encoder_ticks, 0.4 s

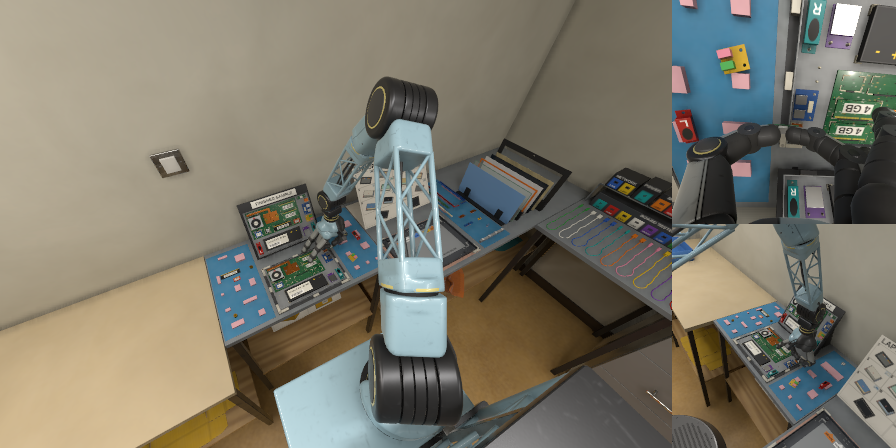R joints 28 50 20 109 -31 27 -81, 666 -127 40, 0 3 -100, -7 100 3, 5, tips 0 -16 158, 30 116 164, 0 12 160, -30 116 165. Torso joints 564. Base. Camera 12 168 936, 62 -30 -72, -44 -90 0
2370,2621,2274,3284,1691,2353,1129,5,0,-16,158,30,116,164,0,12,160,-30,116,165,564,0,0,2048

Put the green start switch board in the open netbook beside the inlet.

2320,2646,2272,3243,1707,2363,1174,2,0,-16,157,30,116,164,0,11,159,-30,116,165,564,0,0,2048
